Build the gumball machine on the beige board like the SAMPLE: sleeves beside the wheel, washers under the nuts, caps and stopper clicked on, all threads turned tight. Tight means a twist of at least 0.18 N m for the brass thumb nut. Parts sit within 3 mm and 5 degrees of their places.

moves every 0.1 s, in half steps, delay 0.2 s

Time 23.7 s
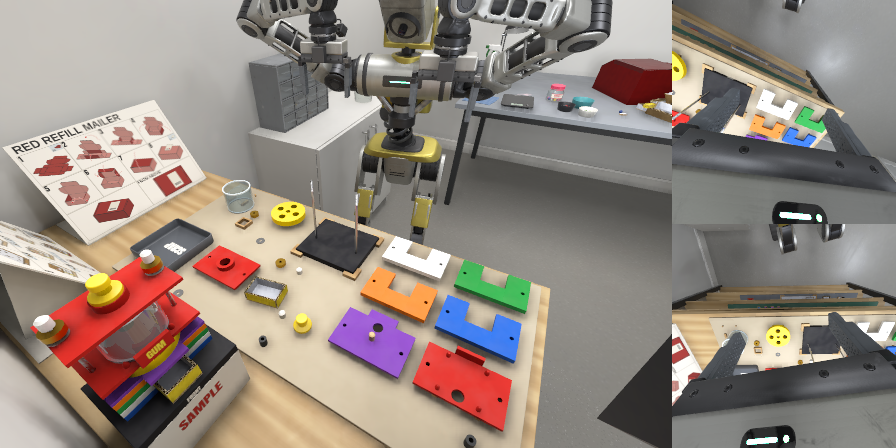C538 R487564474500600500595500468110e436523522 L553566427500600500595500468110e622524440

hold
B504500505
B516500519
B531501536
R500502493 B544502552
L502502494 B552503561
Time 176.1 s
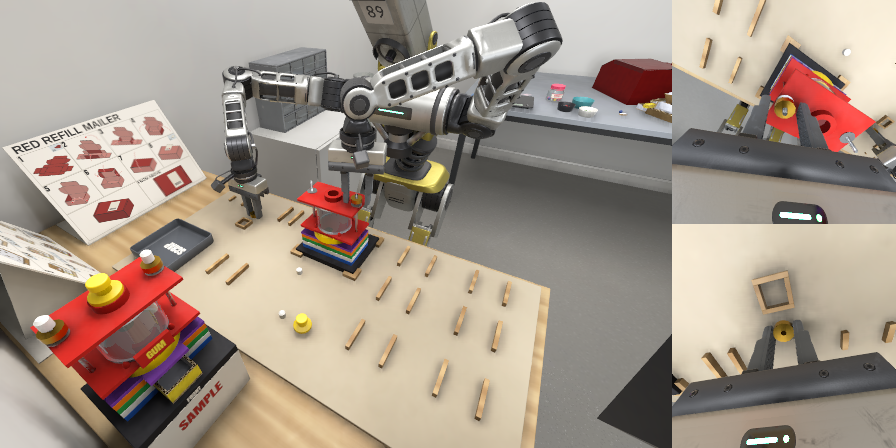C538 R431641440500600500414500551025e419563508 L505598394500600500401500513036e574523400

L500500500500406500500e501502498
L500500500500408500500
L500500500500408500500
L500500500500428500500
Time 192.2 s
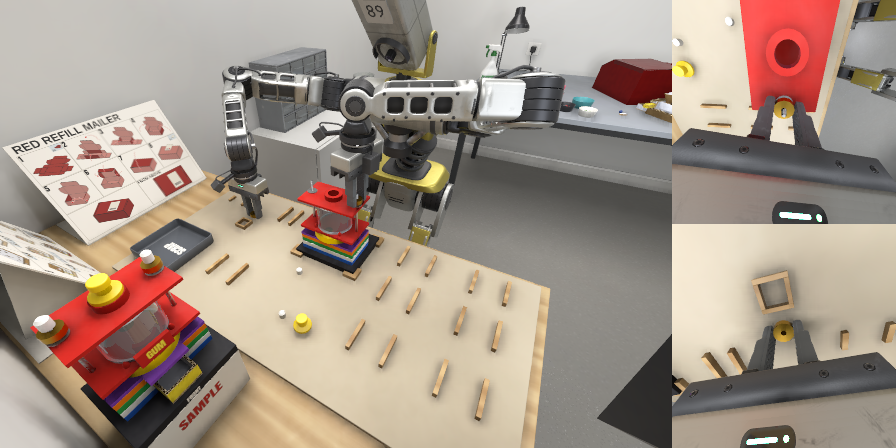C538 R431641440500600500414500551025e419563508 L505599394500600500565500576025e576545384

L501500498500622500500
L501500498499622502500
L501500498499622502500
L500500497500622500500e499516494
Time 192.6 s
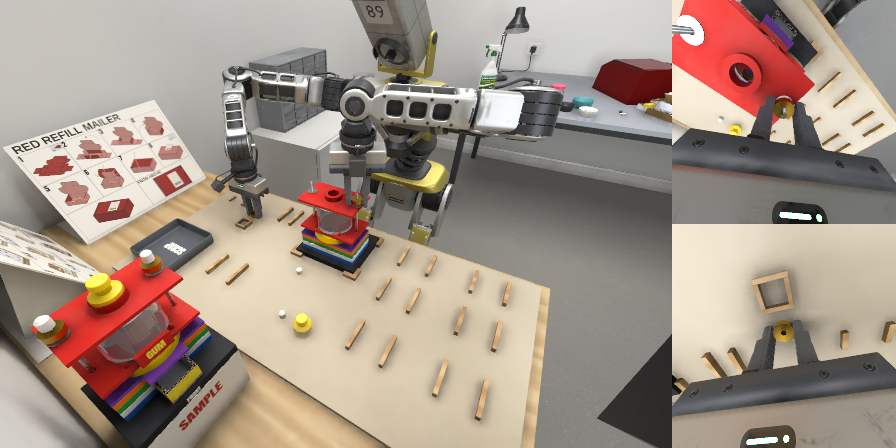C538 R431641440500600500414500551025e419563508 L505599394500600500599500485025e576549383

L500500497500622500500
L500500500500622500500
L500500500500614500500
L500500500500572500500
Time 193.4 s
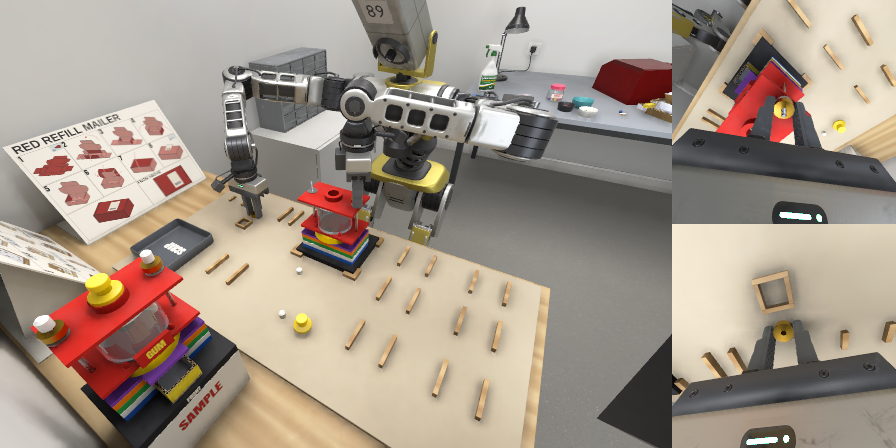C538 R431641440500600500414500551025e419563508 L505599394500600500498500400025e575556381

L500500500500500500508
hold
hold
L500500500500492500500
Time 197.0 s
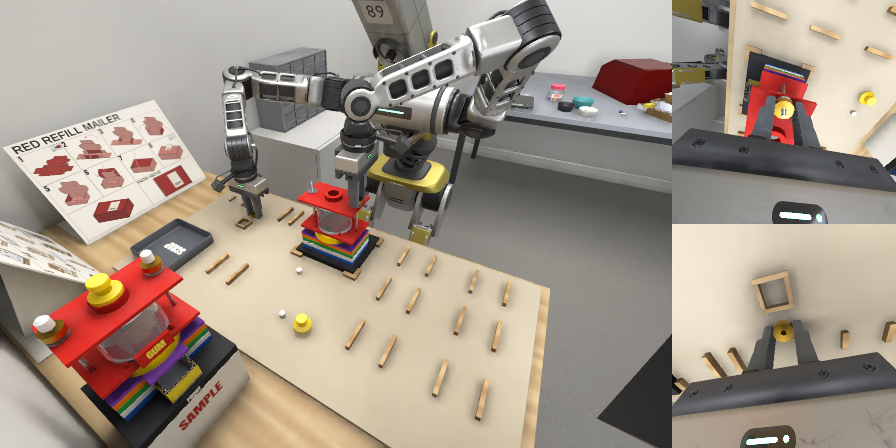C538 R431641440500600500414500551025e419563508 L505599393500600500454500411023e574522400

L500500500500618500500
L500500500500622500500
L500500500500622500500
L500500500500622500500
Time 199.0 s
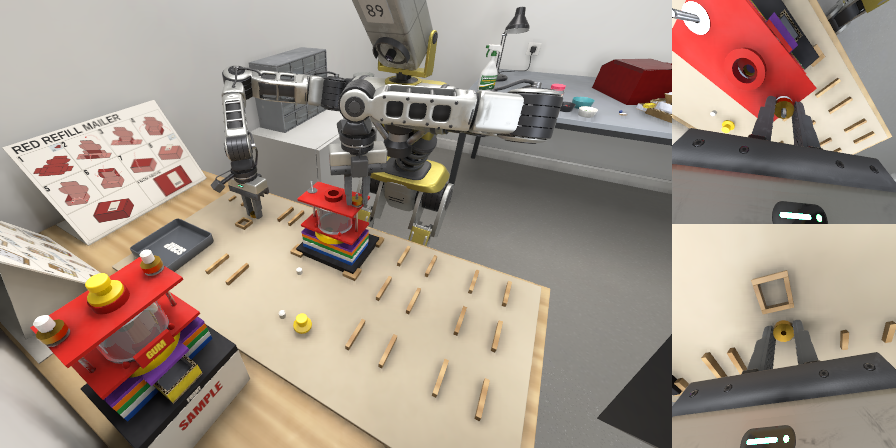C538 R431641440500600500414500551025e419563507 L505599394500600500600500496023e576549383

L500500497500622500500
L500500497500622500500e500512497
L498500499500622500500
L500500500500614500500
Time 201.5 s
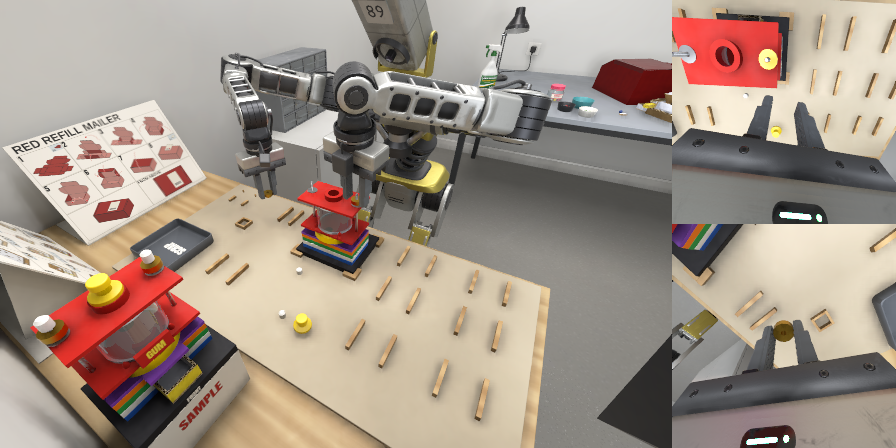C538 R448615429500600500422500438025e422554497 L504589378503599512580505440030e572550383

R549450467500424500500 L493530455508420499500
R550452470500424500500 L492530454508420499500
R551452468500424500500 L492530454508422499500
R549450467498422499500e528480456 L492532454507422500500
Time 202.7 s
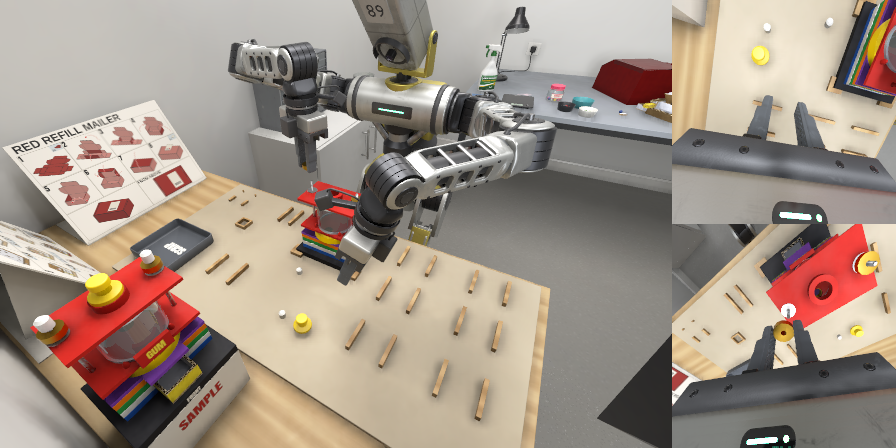C538 R478585410500600500565500424025e438542470 L498609347469595509541505591030e577561379

L494530448503422510500
L495530446504422511500
L496526452503430510500
L497520463502444507500
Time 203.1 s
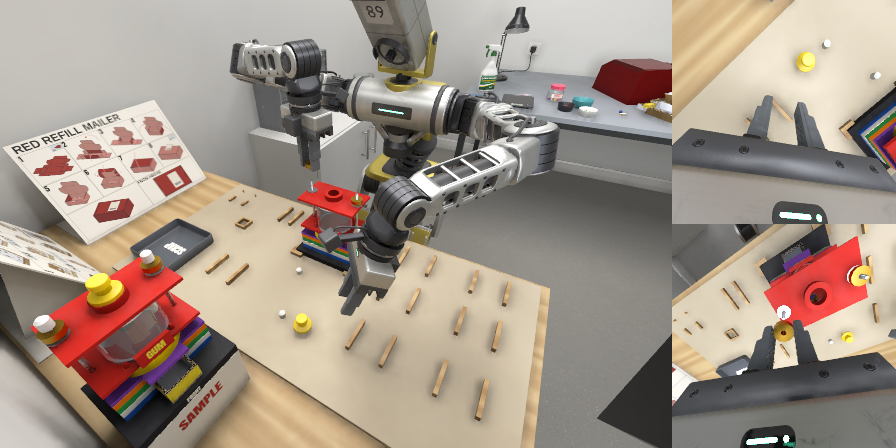C538 R479584409500600500569500428025e440542468 L497615336462592491484503599030e579562379

L498512479502466504500
hold
hold
hold
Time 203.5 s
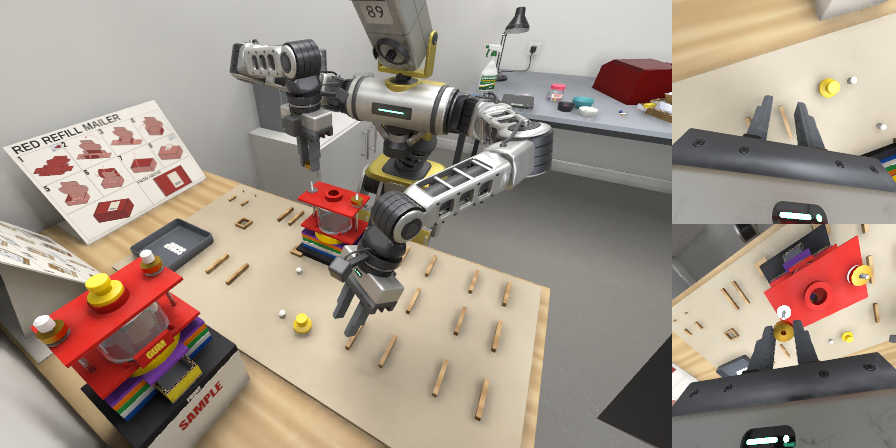C538 R479585409500600500569500428025e440542468 L496619329463591480451500587030e577563379

R500514500
R500528500
R500532500
R500526500
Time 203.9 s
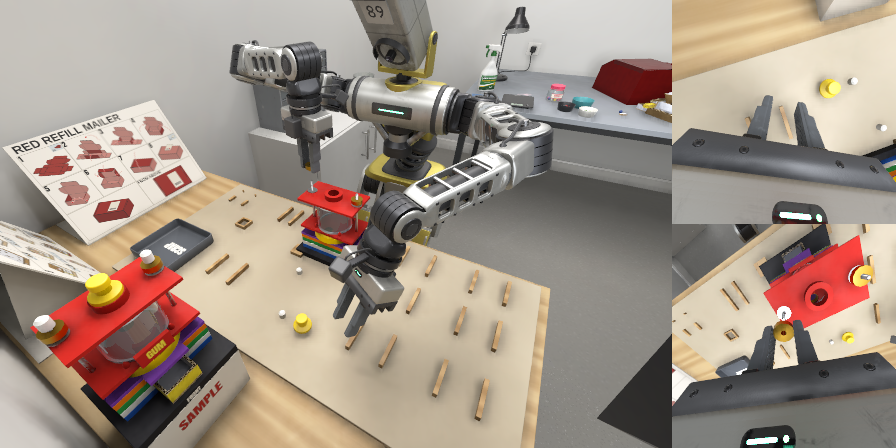C538 R479587409500600500569500428025e440543468 L496619329463591480451500587030e577563379

R500518500
R500512500
R500508500
R500508500
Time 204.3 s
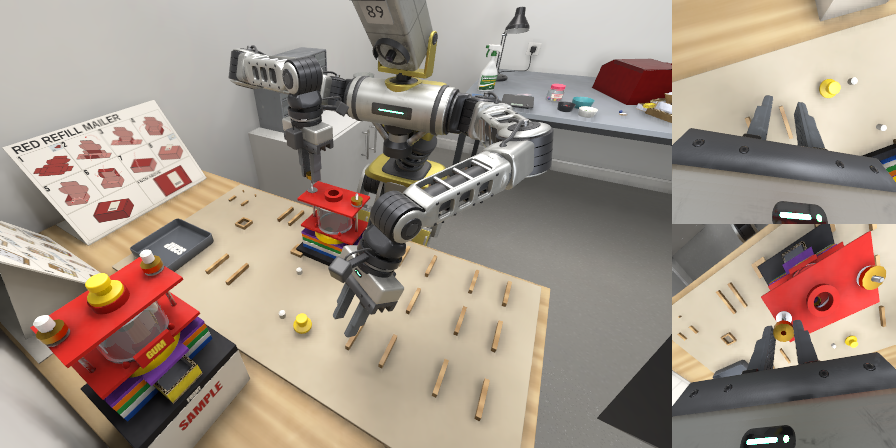C538 R479592409500600500569500428025e438545467 L496619329463591480451500587030e577563379

R498506499
hold
hold
R500490500
R500474500
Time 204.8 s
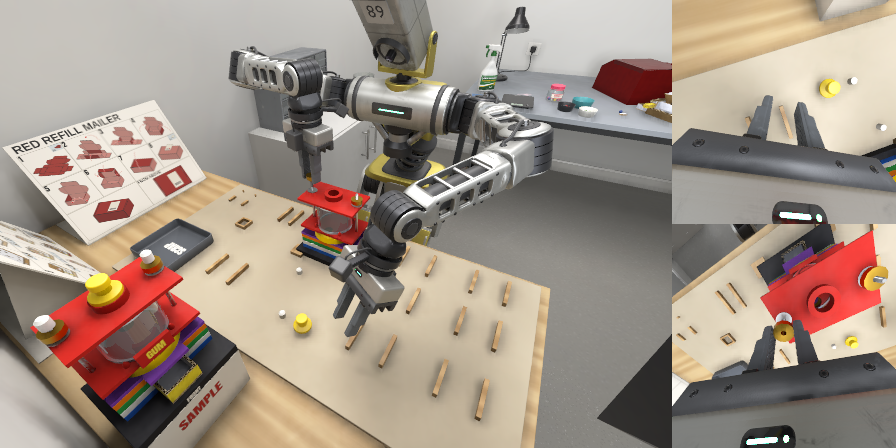C538 R479592409500600500569500428025e438546467 L496619329463591480451500587030e577563379

R500460500
R500460500
R500476500
R500492500
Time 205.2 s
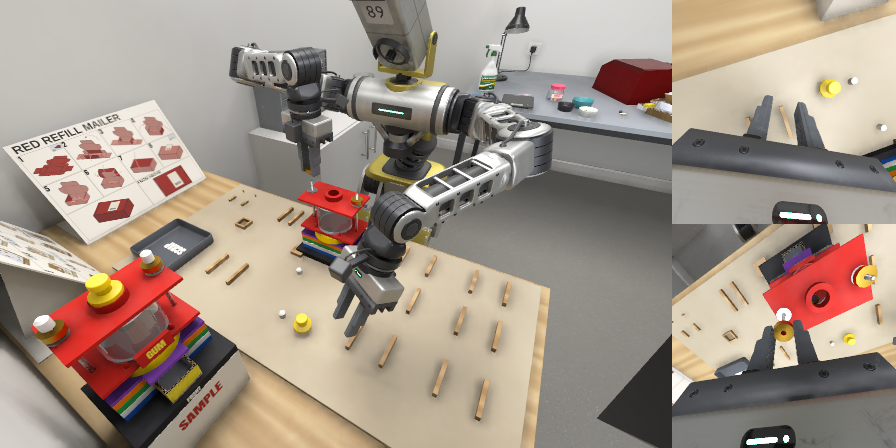C538 R479587409500600500569500428025e439544468 L496619329463591480451500587030e577563379

hold
hold
R500514500e498500503
R500526500e496502502
R500530500
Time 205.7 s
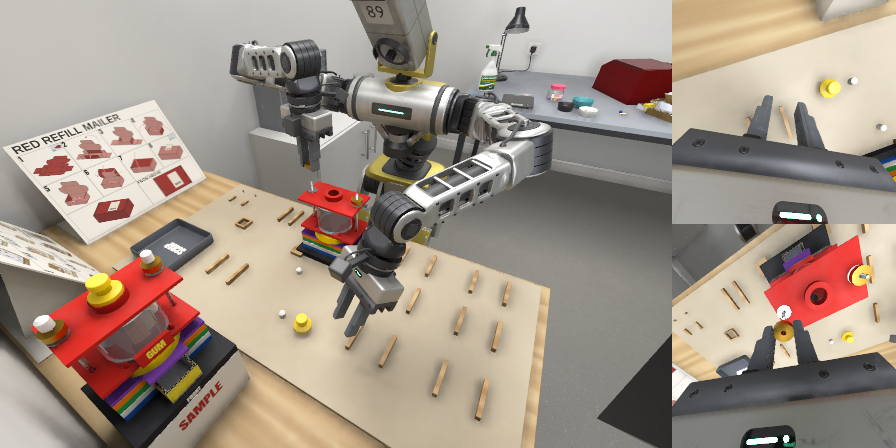C538 R479585409500600500569500428025e440543468 L496619329463591480451500587030e577563379

R500528500
R500520500
R500512500
R500510500
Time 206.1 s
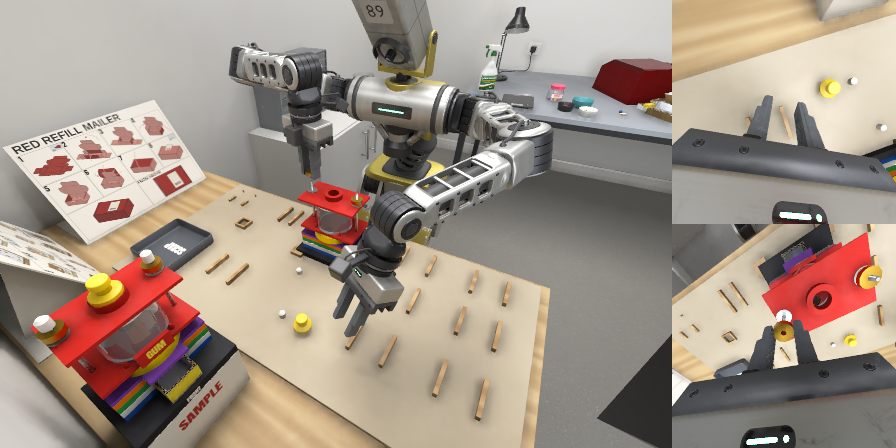C538 R479590409500600500569500428025e439544468 L496619329463591480451500587030e577563379

R500510500
hold
hold
hold
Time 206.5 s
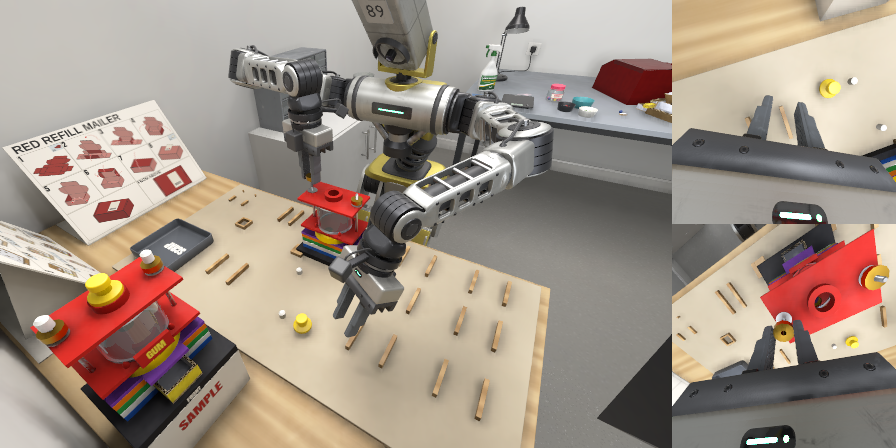C538 R479593409499600500569500428025e438545468 L496619329463591480451500587030e577563379

R501510498
R501522498
R500526500
R502522501
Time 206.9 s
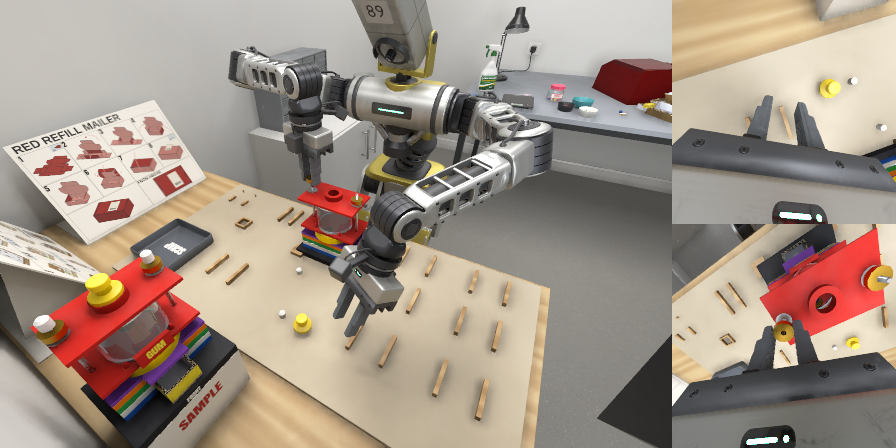C538 R479595409499600500569501428025e438546467 L496619329463591480451500587030e577563379

R502514501
hold
hold
hold
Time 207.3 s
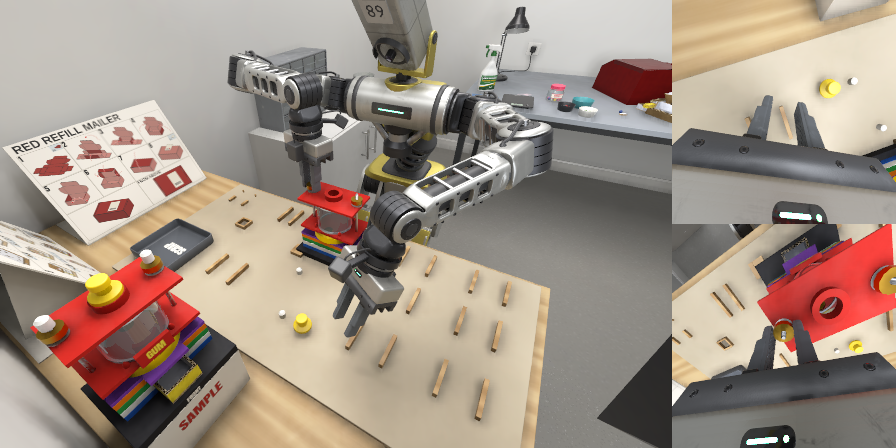C538 R479598409500600500569500428025e437548467 L496619329463591480451500587030e577563379

R503500500500546500500
R503500500500592500500
R503500500500612500500e508476506
R503500500500614500500
R503500500500614500500
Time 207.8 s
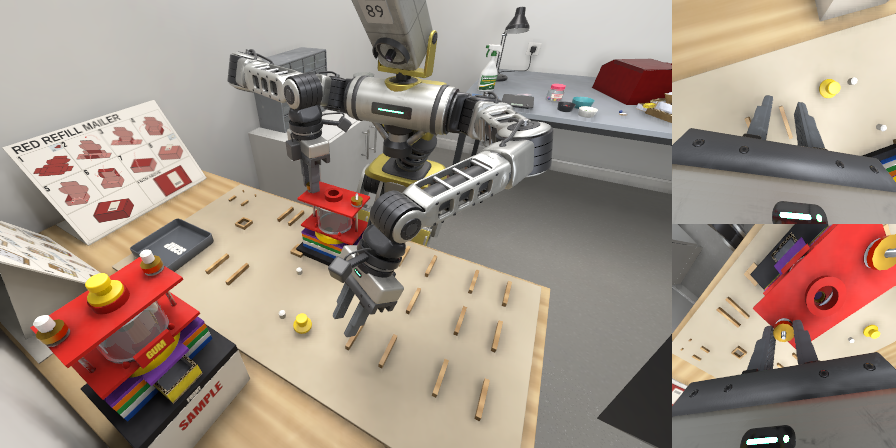C538 R479598409500600500543500410025e437547468 L496619329463591480451500587030e577563379

R502500497498614499500
R502500497498614499500e511476506
R502500497500614500500
R502500497500614500500
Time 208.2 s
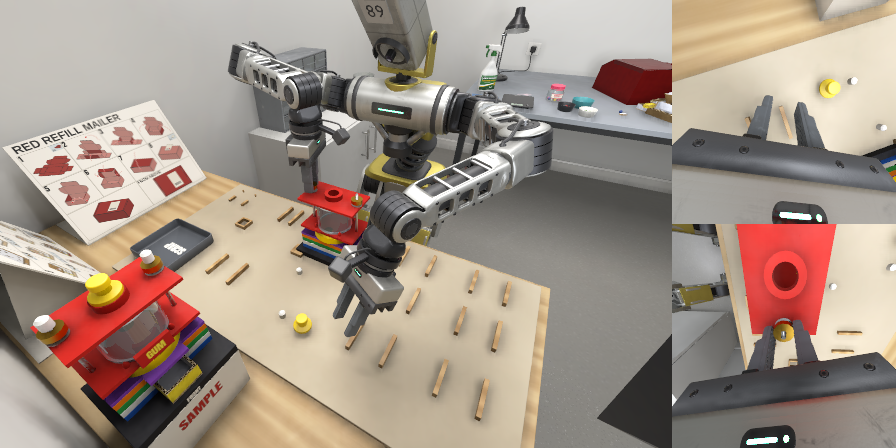C538 R479598409500600500463500407025e439542469 L496619329463591480451500587030e577563379

R502500497498614499500
R502500497497614500500e515472506
R501500496499614502500
R501500496500614500500
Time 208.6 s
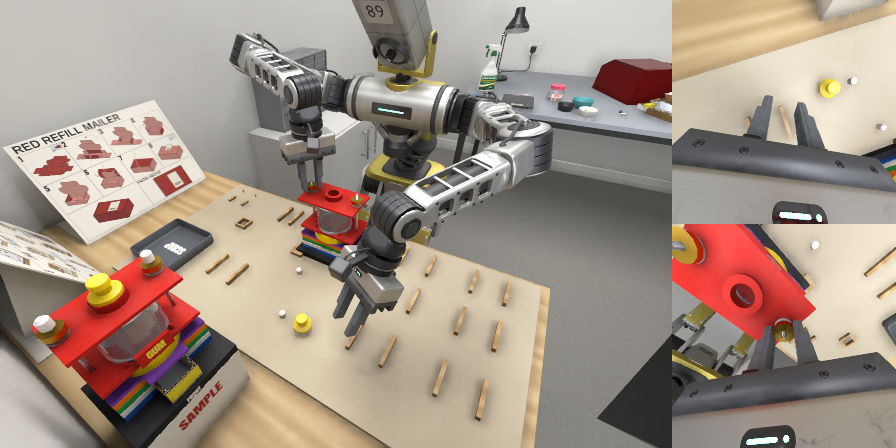C538 R479598409500600500406500465025e441537470 L496619329463591480451500587030e577563379

R501500496500614500500e522470507
R501500496499614502500
R500500497499614502500
R500500497499614502500
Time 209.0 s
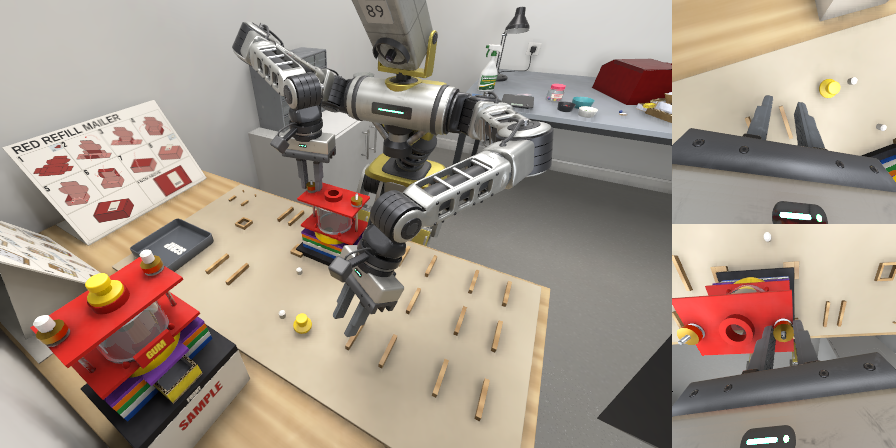C538 R479598409500600500411500545025e445532471 L496619329463591480451500587030e577563379

R500500497500614500500
R500500497500614500500e534466505
R498500499500614500500e528474503
R498500499500614500500e518484503
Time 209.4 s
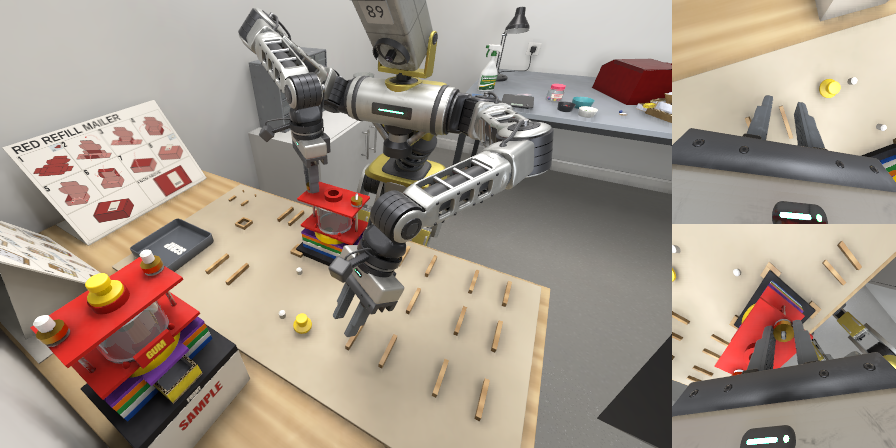C538 R479598409500600500473500596025e450526472 L496619329463591480451500587030e577563379

R498498499500606500500
R500498500502566501500
R499498502502524501500
R499498502500504500500
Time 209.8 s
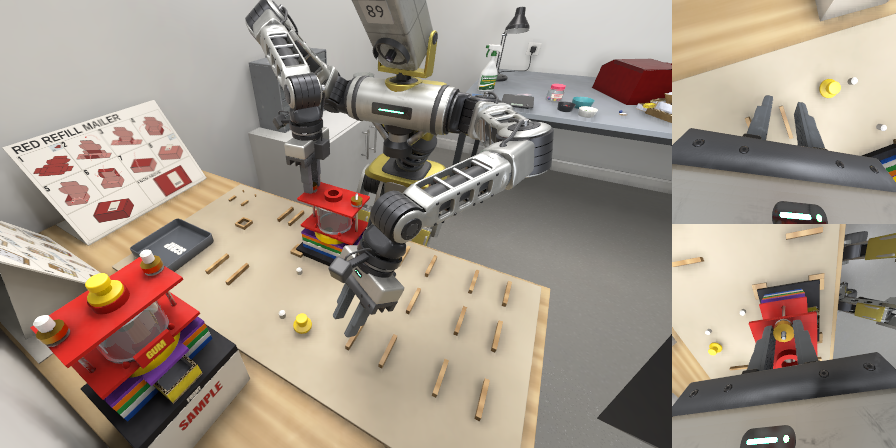C538 R479599409500600500552500585025e455521473 L496619329463591480451500587030e577563379

hold
hold
R499498502500500500510
R499498502500500500508
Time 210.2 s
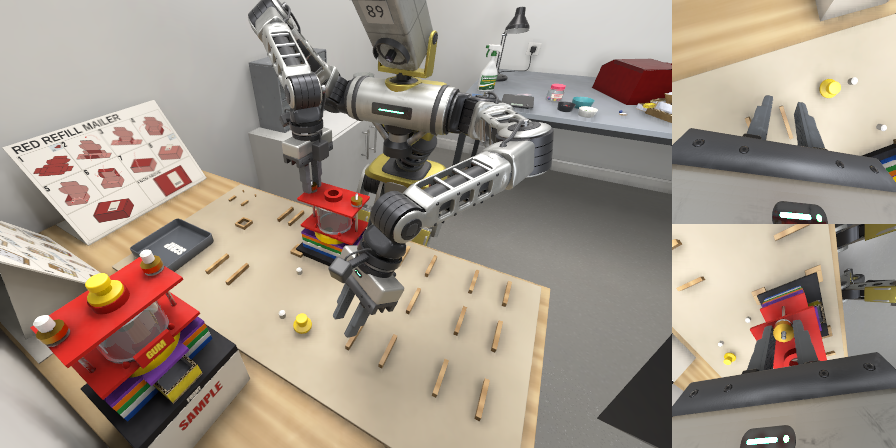C538 R479599409500600500561500579025e456520473 L496619329463591480451500587030e577563379

R500500500
hold
R500500500500492500500
R500500500500452500500
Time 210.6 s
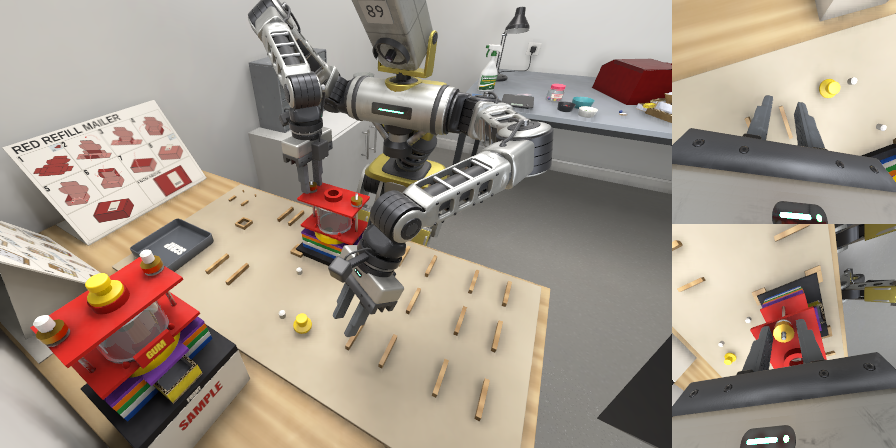C538 R479598409500600500561500579033e456520473 L496619329463591480451500587030e577563379

R500500500500410500500
R500502500500388500500
R500500500500384500500
R500500500500384500500
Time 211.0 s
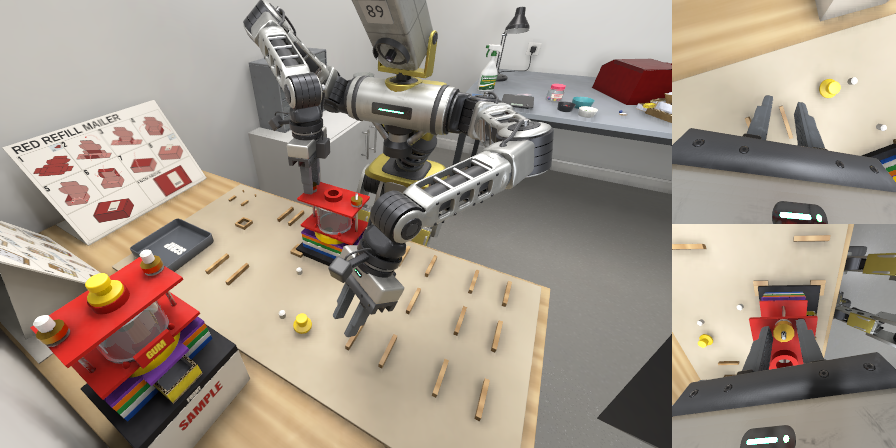C538 R479598409500600500522500598033e453523473 L496619329463591480451500587030e577563379

R500500500500386500500
R500500500500386500500
R500500500500384500500e482524494
R500500500500384500500
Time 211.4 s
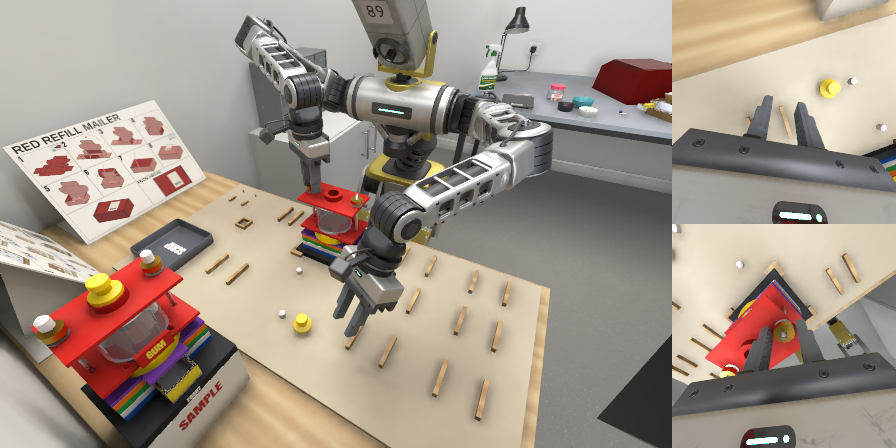C538 R479598409500600500441500581033e446530472 L496619329463591480451500587030e577563379

R500500500500384500500
R500502500500384500500
R501500498500384500500
R503500500500384500500e489522494
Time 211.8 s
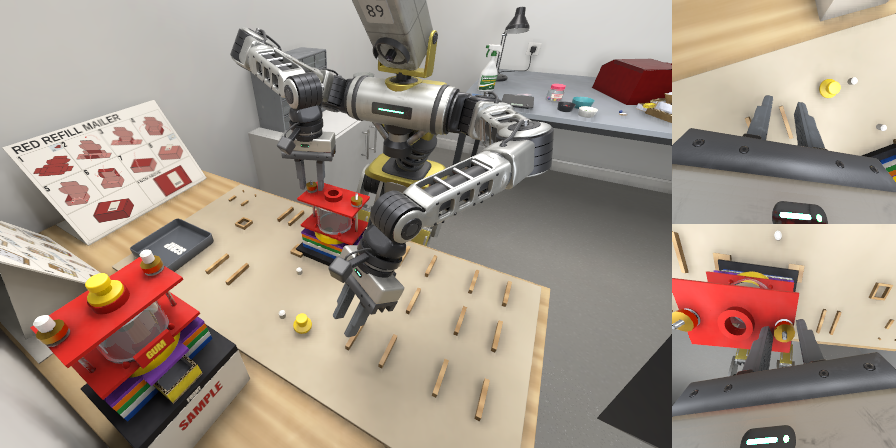C538 R479598409500600500400500508033e442536470 L496619329463591480451500587030e577563379

R500500500500386500500
R500500500500386500500
R500500500501384498500e491520496
R500500500501384498500
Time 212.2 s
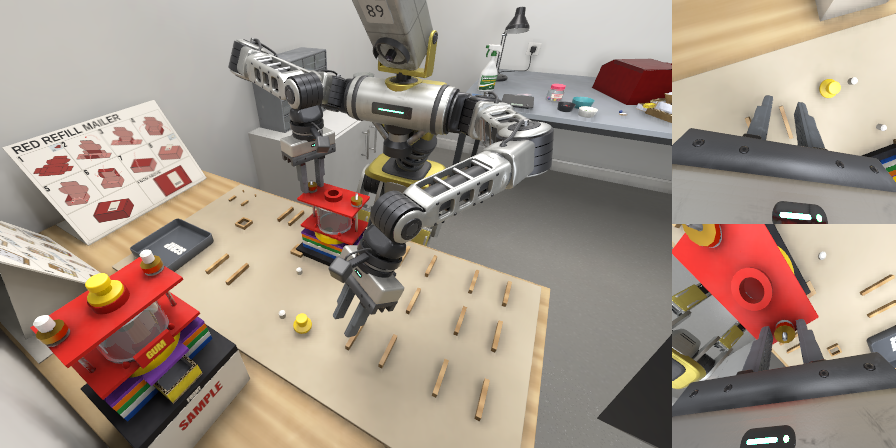C538 R479598409500600500428500431033e440541469 L496619329463591480451500587030e577563379

R500500500500384500500
R500500500500384500500
R500502500500384500500e495518496
R500502500500384500500
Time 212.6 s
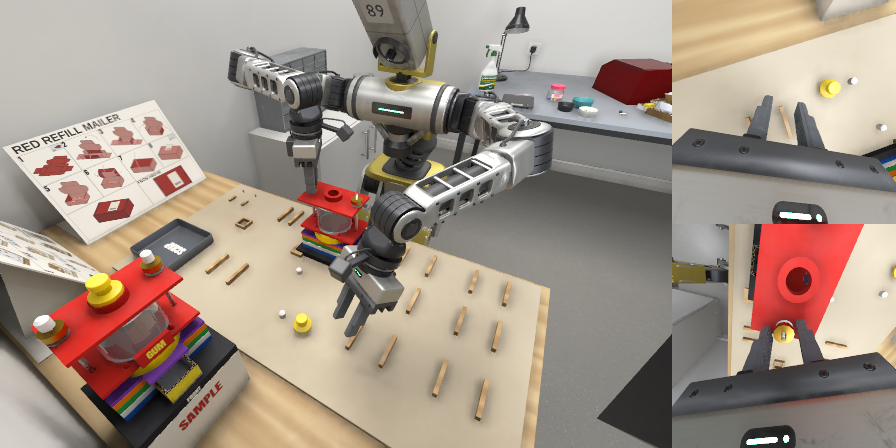C538 R479598409500600500505500400033e438546468 L496619329463591480451500587030e577563379

R500500500500384500500
R500500500500384500500
R500500500500386500500e498512496
R500500500500386500500
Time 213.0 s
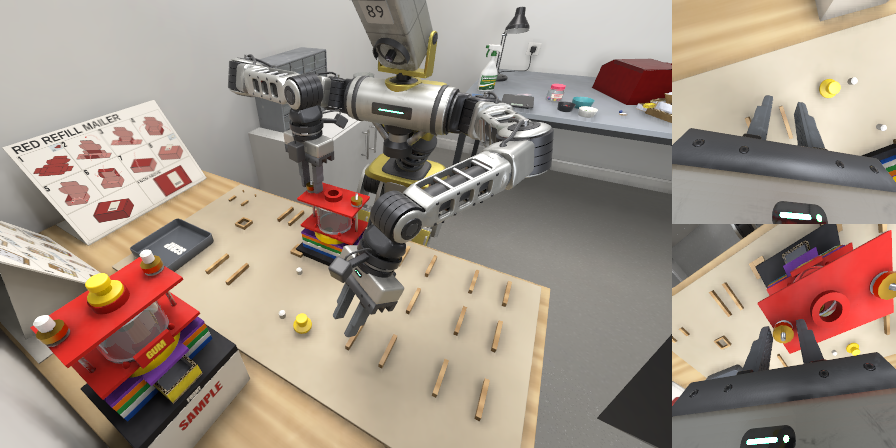C538 R479598409500600500579500438033e437550467 L496619329463591480451500587030e577563379

R502498501500392500483
R500500500500430500500
hold
hold
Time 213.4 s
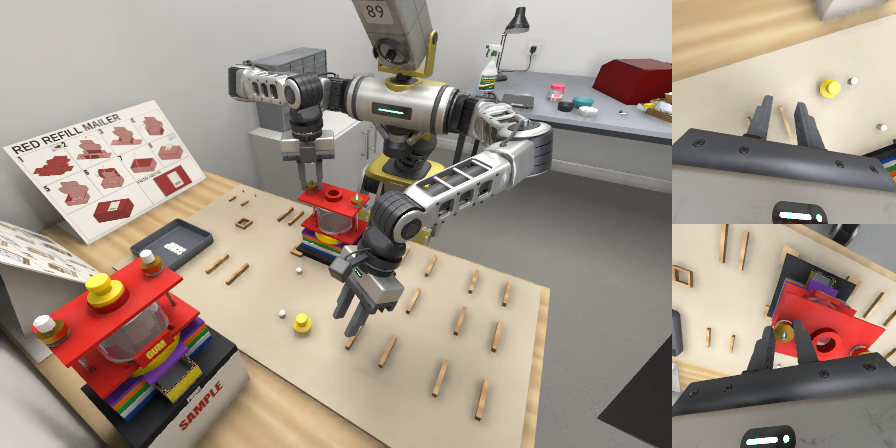C538 R479598409500600500599500512025e436553466 L496619329463591480451500587030e577563379

R501500498500508500500
R501500498500550500500
R501500498500596500500e504480505
R501500498500618500500
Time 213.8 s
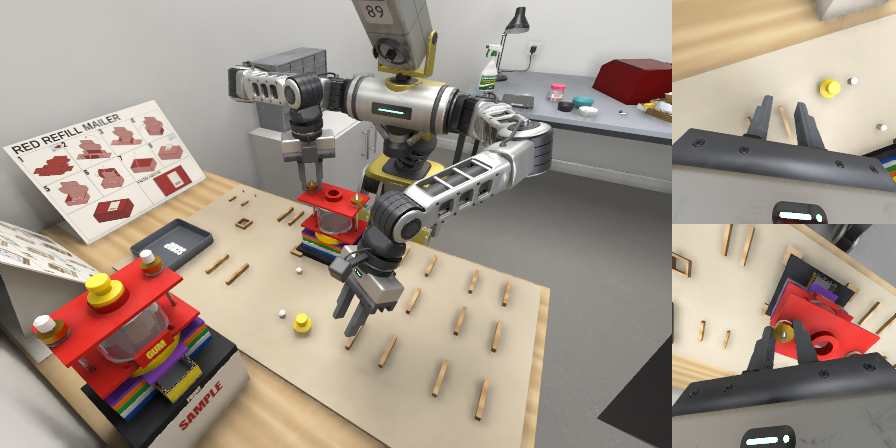C538 R479598409500600500599500511025e436554466 L496619329463591480451500587030e577563379

R501500498500622500500
R501500498500622500500
R501500498500622500500
R501500498500624500500e506476505
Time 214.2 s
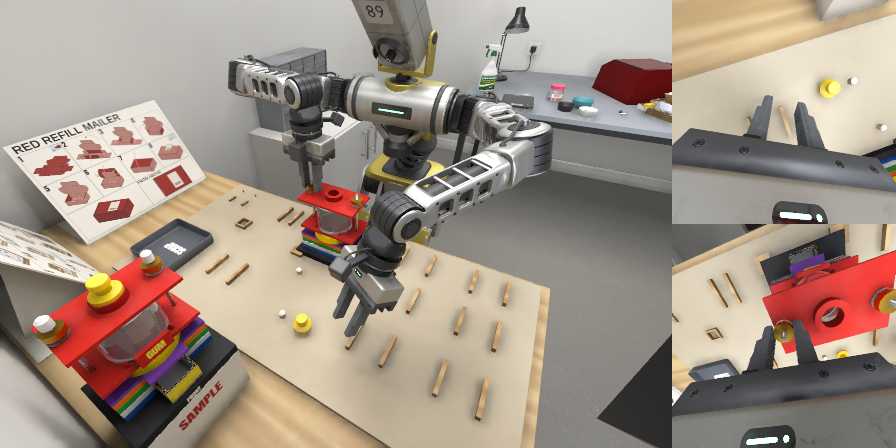C538 R479598409500600500574500433025e436550467 L496619329463591480451500587030e577563379

R501500498500624500500
R501500498500622500500
R501500498500622500500e510476507
R501500498500622500500
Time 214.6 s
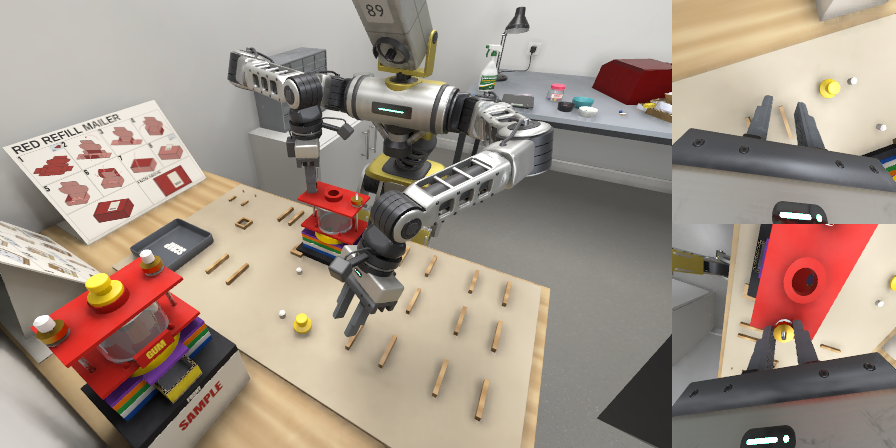C538 R479598409500600500493500400025e437546468 L496619329463591480451500587030e577563379

R501500498500622500500
R501500498500622500500
R501500498500622500500e514472505
R501500498500622500500
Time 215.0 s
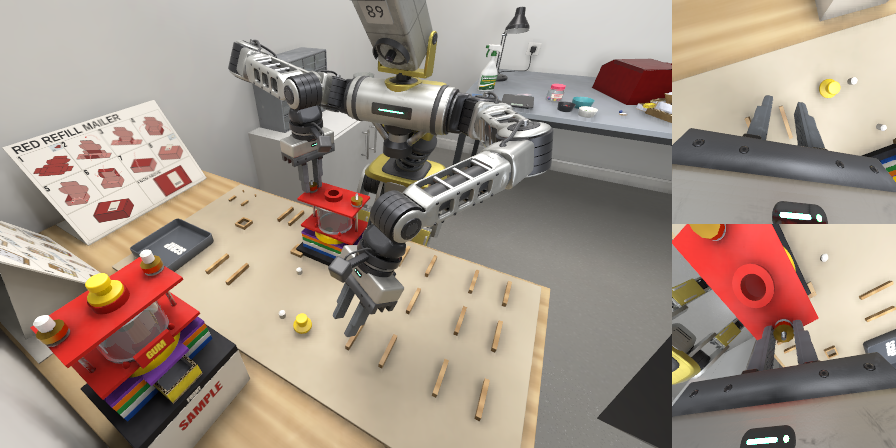C538 R479598409500600500418500443025e439542469 L496619329463591480451500587030e577563379

R501500498500622500500
R501500498500622500500e518470506
R501500498500622500500
R501500498500622500500
